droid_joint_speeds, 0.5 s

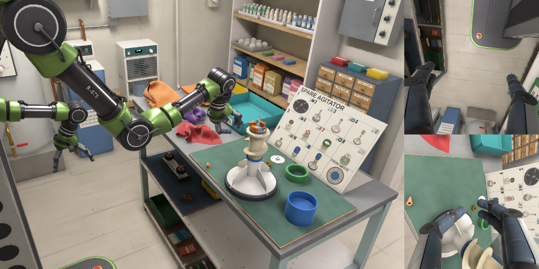R joints -7 26 83 9 -109 9, 703 -127 1049, 64 12 -76, 77 -9 64, 21, tips 0 -20 146, 12 19 147, -12 19 147. L joints 0 -39 116 0 -111 0, 152 221 844, 10 0 -99, -99 0 -10, 126, tips 0 75 145, 12 -74 147, -12 -74 147. Torso joints 760. Base. Camera 34 -1002 1645, 45 74 -50, 86 -50 3

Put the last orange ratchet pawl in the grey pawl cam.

[-0.03, 0.06, -0.45, 0.48, 0.07, 1.20, 0.83, 0.000, 0.000, 0.000, 0.000, 0.000, 0.000, 0.000, 0.000, 0.000, 0.00, 0.00, 0.00, 0.00, 0.00, 0.00, 0.00, 0.000, 0.000, 0.000, 0.000, 0.000, 0.000, 0.000, 0.000, 0.000, 0.000, 0.000, 0.000, 0.000]
